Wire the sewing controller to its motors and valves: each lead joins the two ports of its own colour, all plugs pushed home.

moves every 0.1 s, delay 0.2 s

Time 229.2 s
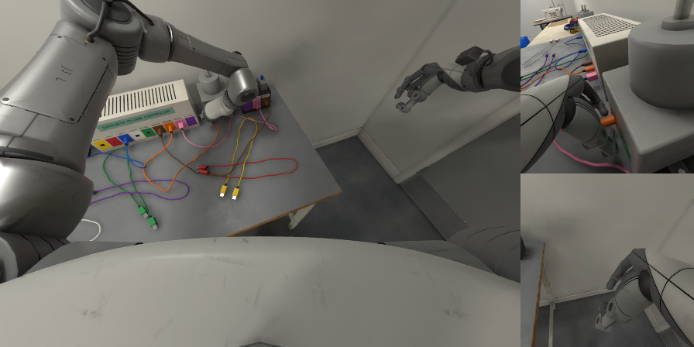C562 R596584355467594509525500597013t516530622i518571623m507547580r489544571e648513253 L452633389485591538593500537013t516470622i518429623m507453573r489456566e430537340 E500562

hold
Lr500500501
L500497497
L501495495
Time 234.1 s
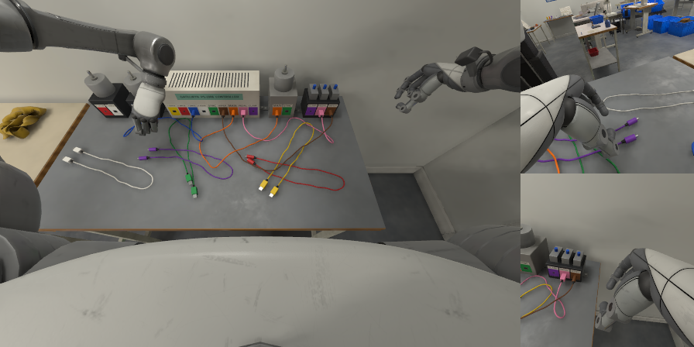C562 R596584355467594509525500597013t516530622i518571623m507547580r489544571e649513254 L403610354460592500500500600013t516470622i518429624m507453580r489457571e385525321 E500562

hold
hold
L498513498
L498526497
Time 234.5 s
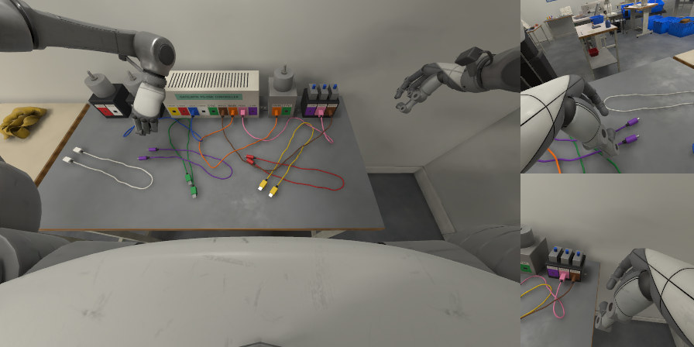C562 R596585356467594509525500597013t516530622i518571623m507547580r489544571e649513254 L403610354459591500500500600013t516470622i518429624m507453580r489457571e385525321 E500562

L497532497
L498530498500499500500
L498526498
L498520498501500500500
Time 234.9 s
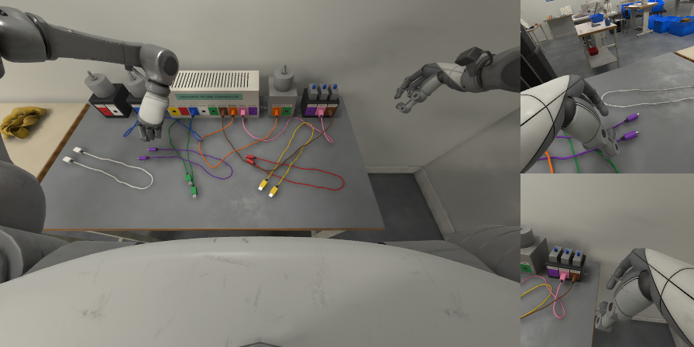C562 R596585356467594509525500597013t516530622i518571623m507547580r489544571e649513254 L402619353459591499500500600013t516470622i518429624m507453580r489457571e385530322 E500562

L499512498
hold
hold
hold
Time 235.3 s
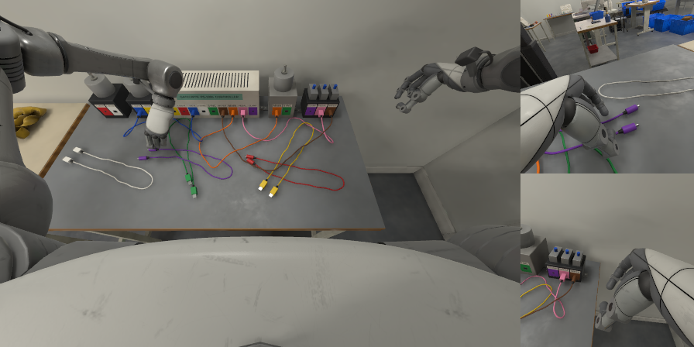C562 R596585355467594509525500597013t516530622i518571623m507547580r489544571e649513254 L402628353459591500499500600013t516470622i518429624m507453580r489457571e386535323 E500562

L486509498
L474520498
L474527498
L483526499
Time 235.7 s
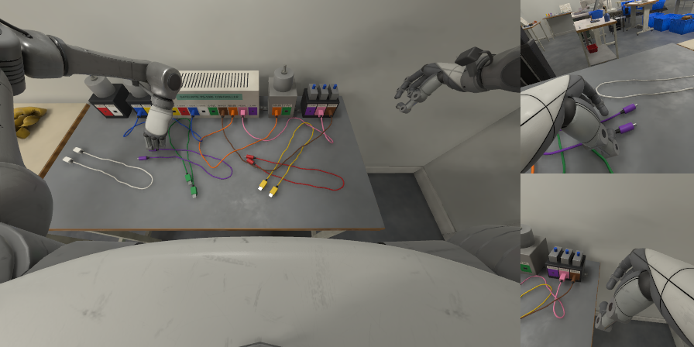C562 R596585356467594509525500597013t516530622i518571623m507547580r489544571e648513254 L398630353459591500499500600013t516470622i518429624m507453580r489457571e385536323 E500562

L491522499
L496516498
L499508498
L499505498
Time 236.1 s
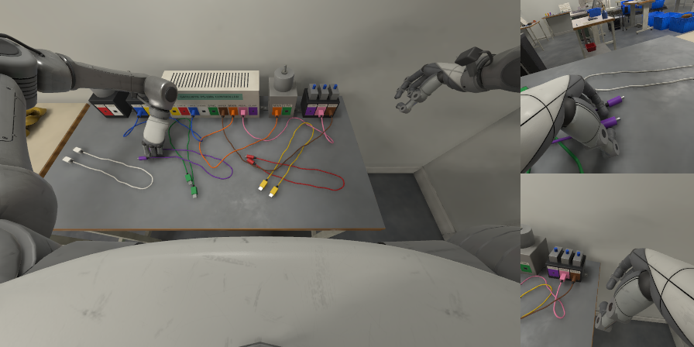C562 R596585356467594509525500597013t516530622i518571623m507547580r489544571e649513254 L392641353459591499499500600013t516470622i518429624m507453580r489457571e385543322 E500562

L499505499
Li499499501
Lt500499501i499501501
Lt501496501i500504501
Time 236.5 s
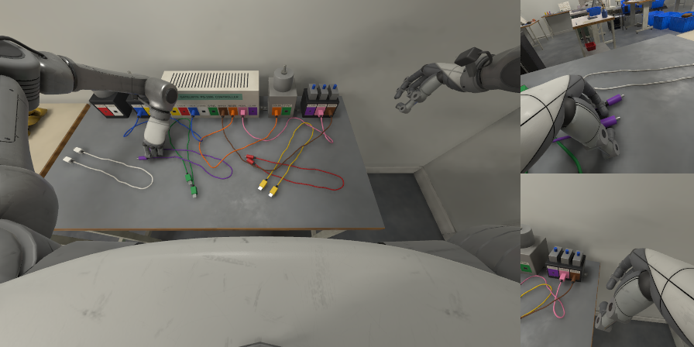C562 R596585356467594509525500597013t516530622i518571623m507547580r489544571e648513254 L392641353459591500499500600013t516470621i518429623m507453580r489457571e384544323 E500562

hold
Li500504501
Lt501496501i500504501
Li500504501
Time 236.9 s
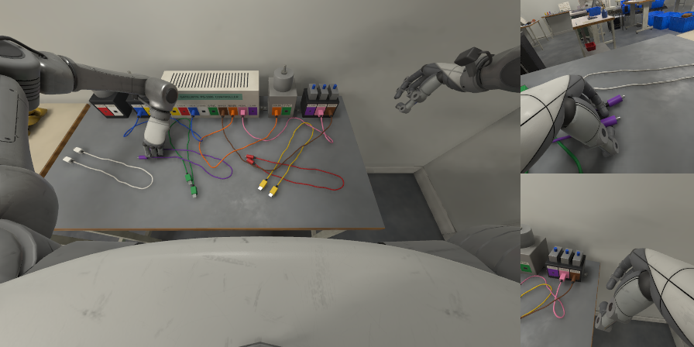C562 R596585356467594509525500597013t516530622i518571623m507547580r489544571e648513254 L392641353459591500499500600009t517467622i519432623m507453580r489457571e384544323 E500562

Lt501496501i500504501
Lt501496501i500504501
Lt500501500i500502500
Lt500495499i500505498m500500499r500500499
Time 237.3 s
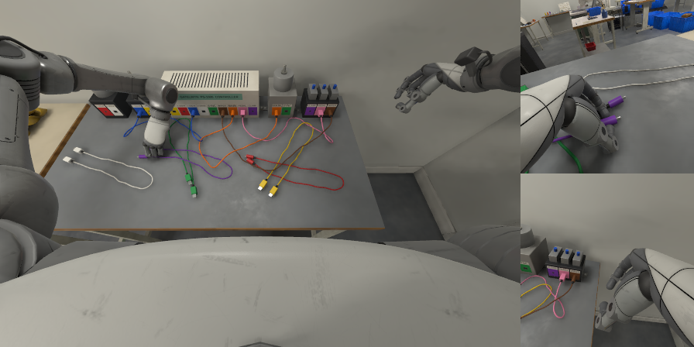C562 R596585356467594509525500597013t516530622i518571623m507547580r489544571e648513254 L392641353459591500499500600004t517464622i519435623m507453580r489457571e384544323 E500562

Lt501489496i502511495m500500496r500500497
Lt501484495i502515493
Lt501485496m500500497r500500497
Lt501485496m500500497r500500497
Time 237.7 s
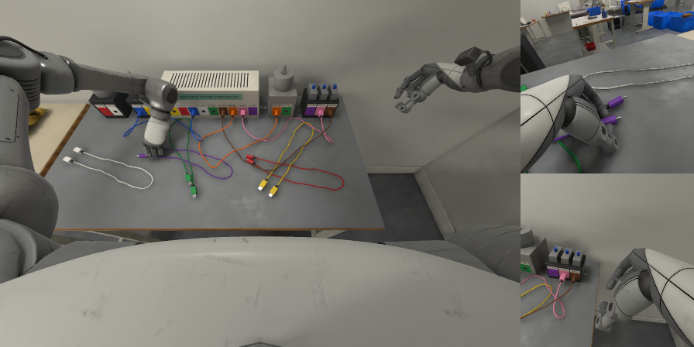C562 R596585356467594509525500597013t516530622i518571623m507547580r489544571e648513254 L392641353459591500499500600002t518463621i519437622m507453577r489457569e384544323 E500562

Lt501486496m500500497r500500497
Lt501486496m500500497r500500497
Lt501486496m500500497r500499497
Lt501486496m500500497r500499497
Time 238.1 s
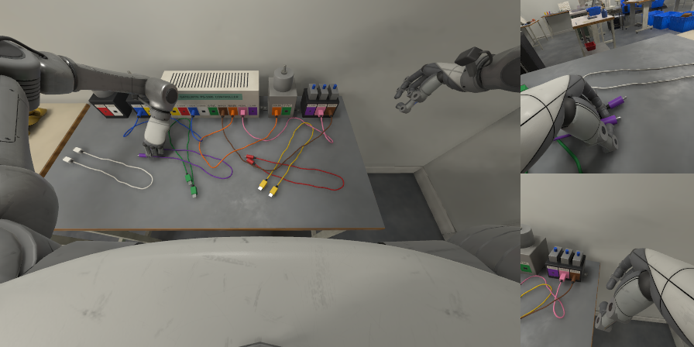C562 R596585356467594509525500597013t516530622i518571623m507547580r489544571e648513254 L392641353459591500499500600002t518463621i519438622m507453574r489457566e384544323 E500562

L498502498t501486496m500500497r500499497
L498497498t501486496m500500497r500499498
L498490498t501486496m500499498
L499479499t501488496i502511495m500499498r500498499
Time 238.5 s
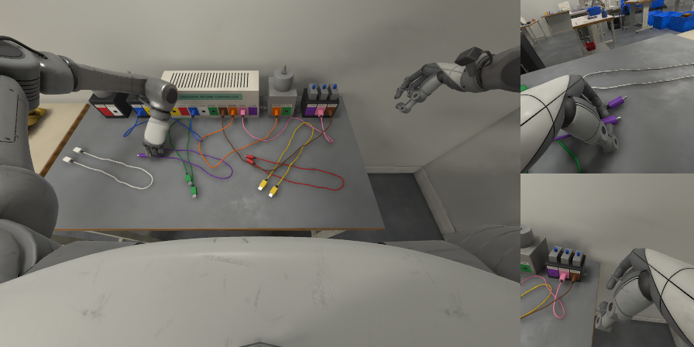C562 R596585356467594509525500597013t516530622i518571623m507547580r489544571e648513254 L392641353459591500499500600002t518463621i519438622m507453570r489456562e384544323 E500562

L500471499t500493498i501507497
L500467499t500494499i501506498e497480497
L500470499t500494499e499481498
L500481499t500494498
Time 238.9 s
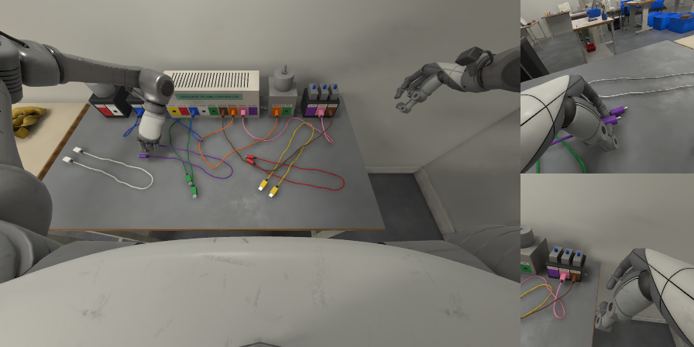C562 R596584355467594509525500597013t516530622i518571623m507547580r489544571e649513254 L392632352459591500499500600002t518463622i519437623m507452568r489454561e383539321 E500562

Lt500493498
hold
hold
hold
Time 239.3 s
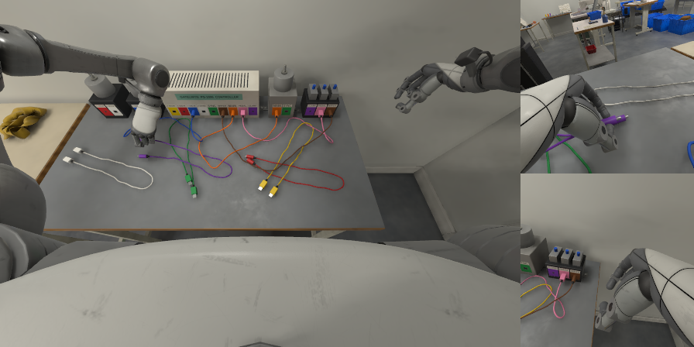C562 R596585356467594509525500597013t516530622i518571623m507547580r489544571e649513254 L392626353459591500499500600003t517463622i519437623m507452568r489453561e382533320 E500562

hold
L514492503499506500500
L531485507498513500500
L547483510497518501500i501507497
L555486511496521501500t500493498i501506497
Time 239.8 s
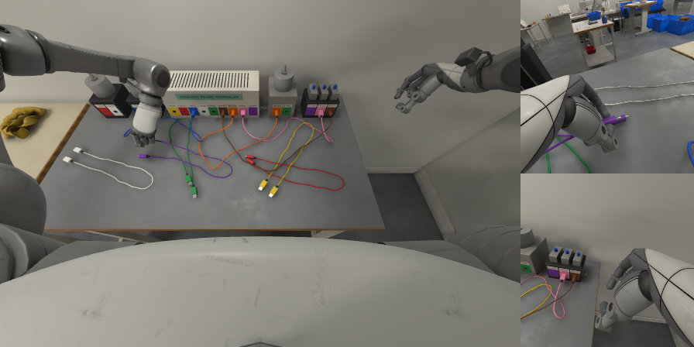C562 R596585356467594509525500597013t516530622i518571623m507547580r489544571e649513254 L394625353459591500502500600003t517463622i519437623m507452568r489453561e383533321 E500562

L560489512496523501500t500493498
L560492511496523501500t501492497i502508496
L560495511497523502500t500493497i501506497e555499522
L560496511497523502500t500492497i501508497e561498520
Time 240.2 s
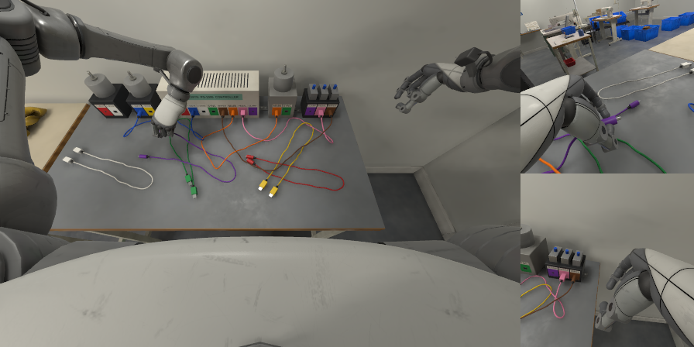C562 R596585356467594509525500597013t516530622i518571623m507547580r489544571e649513254 L416619358460591508531506595003t517463622i519437623m507452568r489453561e398530330 E500562

L560497511497524502500t501490497i501509496e567492516
L558498512497525503500t501489496i502511495e566494511
L558499512498526503500t501491497i502509496
L556501512498526503500t501489496i502510495
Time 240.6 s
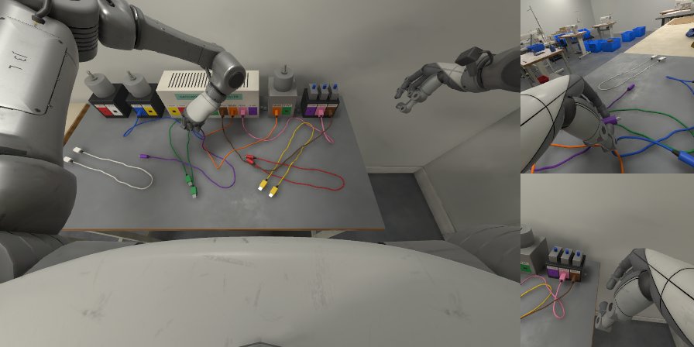C562 R596585355467594509525500597013t516530622i518571623m507547580r489544571e649513253 L441618364461591516560512579002t517463622i519437623m507452568r489453561e422528338 E500562

L555501513498527503500t501488496i502512494
L554503514498528504500t501486495i502513493
L552505515499529504500t501485495i502514493
L549507516500529504500t501486495i503514493
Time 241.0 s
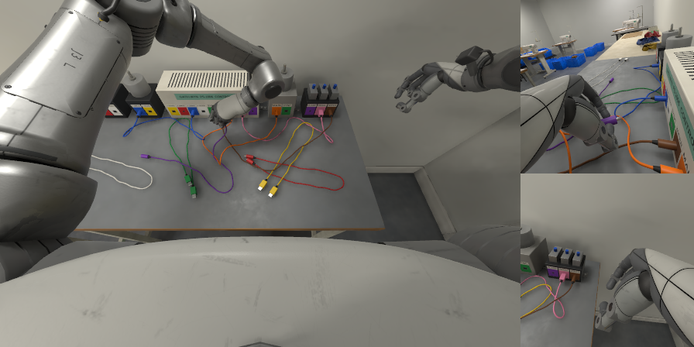C562 R596584355467594509525500597013t516530622i518571623m507547580r489544571e648513254 L465618370464589527584518550002t518463622i519437623m507452568r489453561e446528340 E500562

L541511519500524503500t501486495
L532516523500518502500t501486495
L516521523501511501500t501486495
L501523520t501486495
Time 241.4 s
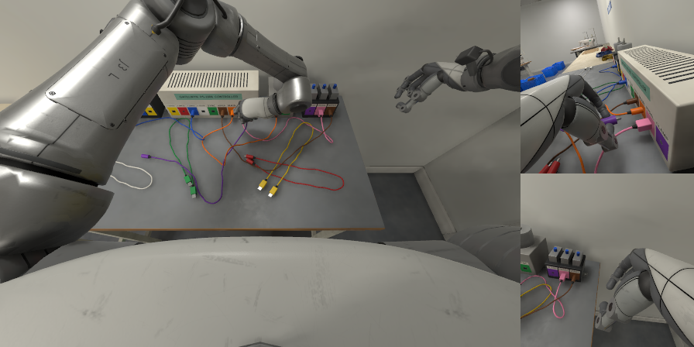C562 R595584356467594509525500597013t516530622i518571623m507547580r489544571e648513254 L486621379471588538596525514002t518462622i520437623m507452568r489453561e466531337 E500562

L494521515t501486495
L493515510t501486495
L495508504t501486495
Lt501490497i500509496r500500499
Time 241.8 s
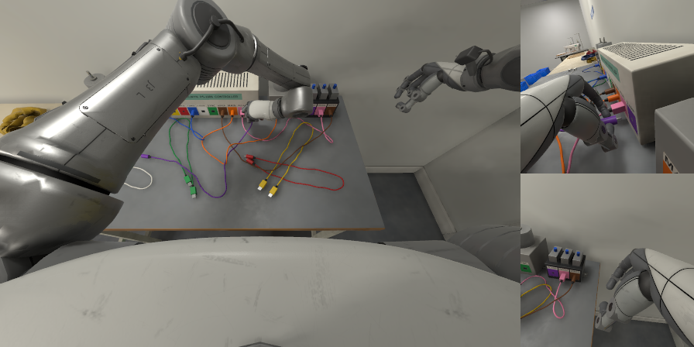C562 R595584356467594509525500597013t516530622i518571623m507547580r489544571e648513254 L490630387474588540596526505002t518462622i520437623m507452568r489453561e471540335 E500562

Lt501494498i500506497
hold
Li501506497
hold
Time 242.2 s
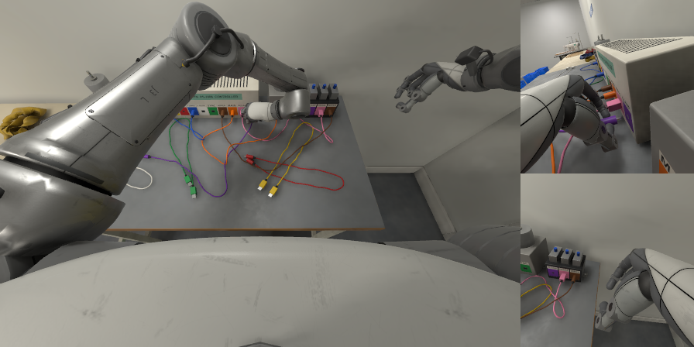C562 R595584355467594509525500597013t516530622i518571623m507547580r489544571e648513254 L489632388474588541596526505002t518463622i519437623m507452568r489453560e471542336 E500562

hold
L498499499
hold
hold
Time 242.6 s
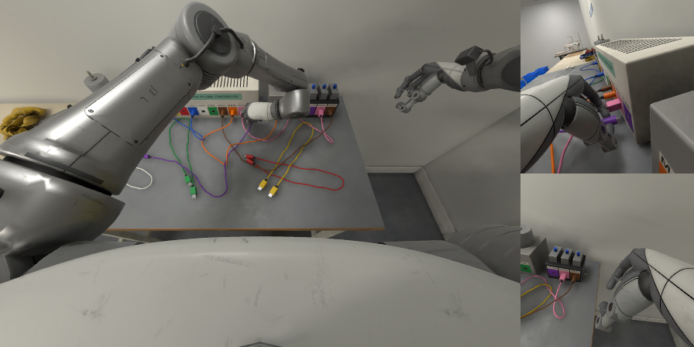C562 R595584355467594509525500597013t516530622i518571623m507547580r489544571e648513254 L489632388474588541596526505003t518463622i519437623m507452568r489454560e471542336 E500562

hold
L499501501502500500500
L500502504504500500500
L500501504504500500500
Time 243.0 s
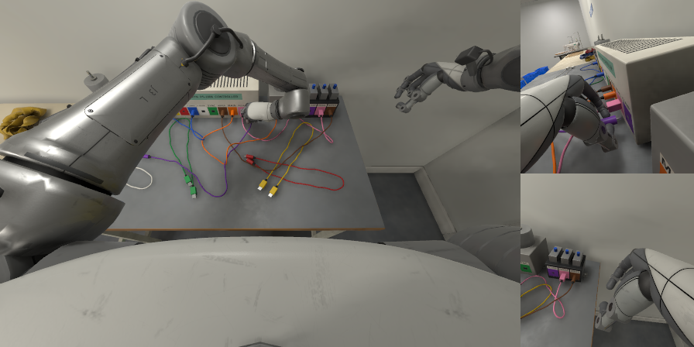C562 R595584355467594509525500597013t516530622i518571623m507547580r489544571e648513254 L489632388474588541596526505003t518463622i519437623m507452568r489454560e471542336 E500562

L500499503
L500499502
L499499502
L499499502
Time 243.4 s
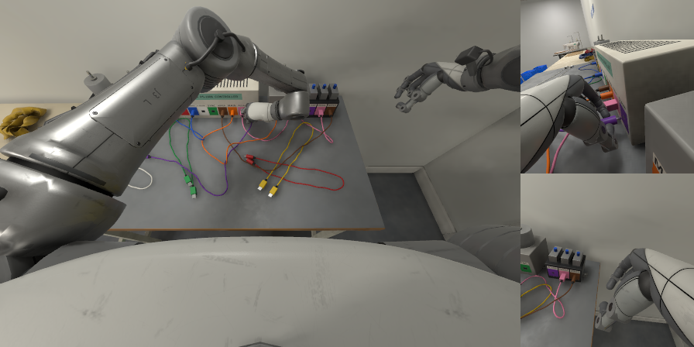C562 R595584355467594509525500597013t516530622i518571623m507547580r489544571e648513254 L489633390474586545596526506003t518463622i519437623m507452568r489454560e472543335 E500562

hold
L497501500
L495502500
hold
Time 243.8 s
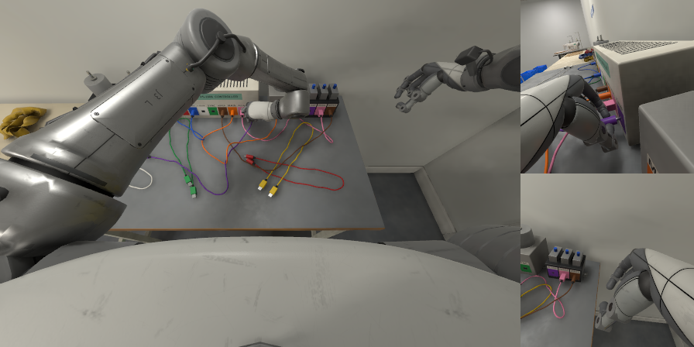C562 R595584356467594509525500597013t516530622i518571623m507547580r489544571e648513254 L489633392474586545596526506003t517463622i519437623m507452568r489454560e472544335 E500562

L497502501t502491497i501507497
L498501502t502489496i501509496
L498500502t502487496i501510495
Lt502486496i502511495
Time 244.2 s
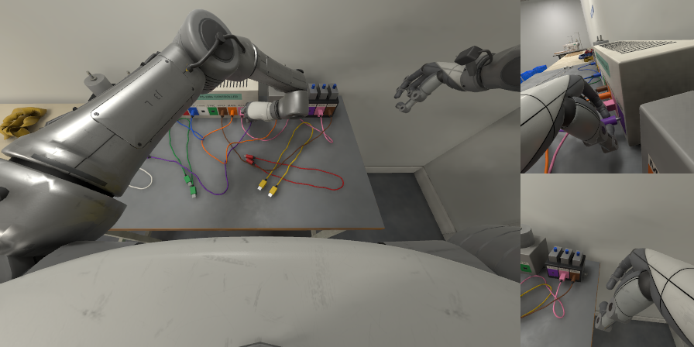C562 R595584356467594509525500597013t516530622i518571623m507547580r489544571e648513254 L489633392474586545596526506003t517463622i519438623m507452568r489454560e472544336 E500562

L498499501t502485495i502513494
Lt502485495
hold
Lt503481493i503516491r500500501
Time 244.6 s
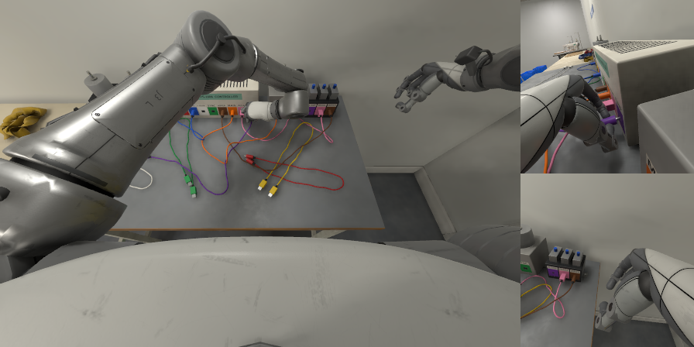C562 R595584356467594509525500597013t516530622i518571623m507547580r489544571e648513254 L489633392474586545596526506002t517463622i519438623m507452568r489454560e472544335 E500562

Lt504472487i505524484m500500501
L498500502t504469485i505527481
L499499504t505470485i502529480
L499500506t504470485
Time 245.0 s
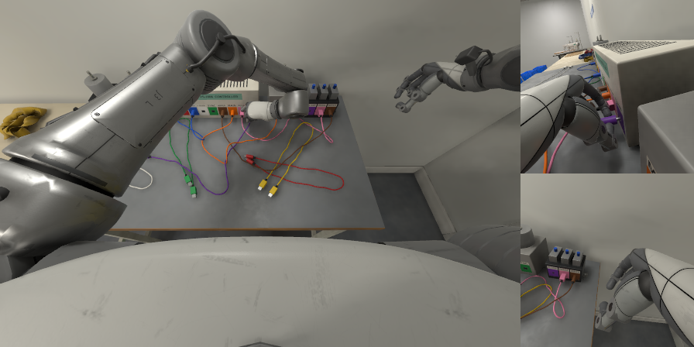C562 R595584356467594509525500597013t516530622i518571623m507547580r489544571e648513254 L489633392474586545596526506000t518461621i524438623m507452568r489454560e472544336 E500562

L498499507t505470485i506528480m500500499
L497499509t504470486
L497499510t505470486
L497499511t503470486
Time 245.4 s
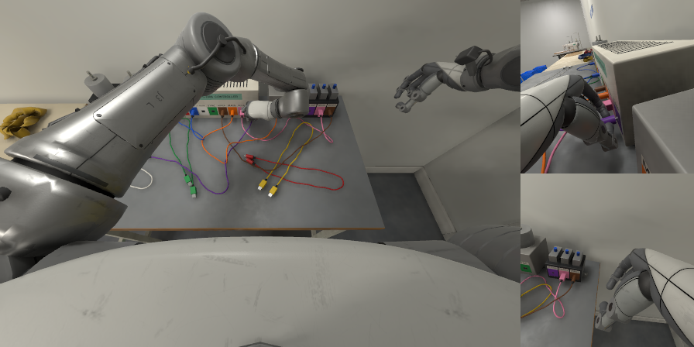C562 R595584356467594509525500597013t516530622i518571623m507547580r489544571e648513254 L489633393474586544596526506000t518461621i519438623m507452568r489453561e472545336 E500562

L496500509t503470486
L494502508t503470486
L494503508t503470486i506528481
L493504507t503470487
